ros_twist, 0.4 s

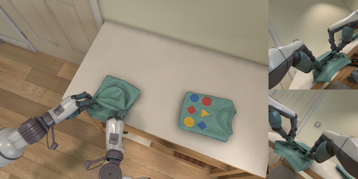R 732 -10 832, 71 19 -68, 66 17 73, 0, tips 21 46 154, 30 63 155, 6 60 153. L 738 133 834, 66 -34 -67, -60 30 -74, 0, tips 22 -49 153, 31 -66 155, 6 -59 154. Base. Camera 527 -227 1743, 34 21 -92, 40 -92 -6

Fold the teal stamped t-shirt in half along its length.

right_twist: {linear: {x: 0.000, y: 0.000, z: -0.003}, angular: {x: 0.00, y: -0.02, z: -0.01}}
right_gripper: {position: 0.000}
right_thumb: {thumb_x: 0.000, thumb_y: 0.000, thumb_z: 0.000}
right_index: {index_x: 0.000, index_y: 0.000, index_z: 0.000}
right_middle: {middle_x: 0.000, middle_y: 0.000, middle_z: 0.000}
left_twist: {linear: {x: 0.000, y: 0.000, z: -0.004}, angular: {x: -0.01, y: -0.03, z: 0.00}}
left_gripper: {position: 0.000}
left_thumb: {thumb_x: 0.000, thumb_y: 0.000, thumb_z: 0.000}
left_index: {index_x: 0.000, index_y: 0.000, index_z: 0.000}
left_middle: {middle_x: 0.000, middle_y: 0.000, middle_z: 0.000}
cmd_vel: {linear: {x: 0.000, y: 0.000}, angular: {z: 0.000}}
